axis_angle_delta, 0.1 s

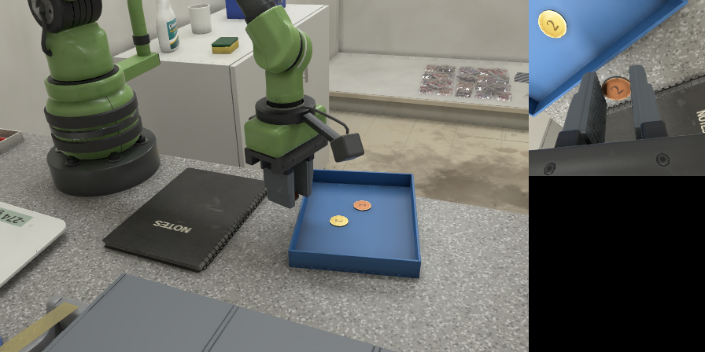R 361 -59 64, 0 0 -100, -30 -95 0, 23. Camera 573 -547 387, -39 78 -49, 91 41 -7

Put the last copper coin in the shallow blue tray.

position: 5.6 0.4 -0.5; rotation: -0.30 -0.95 0.00 1.1; gripper: 1.8
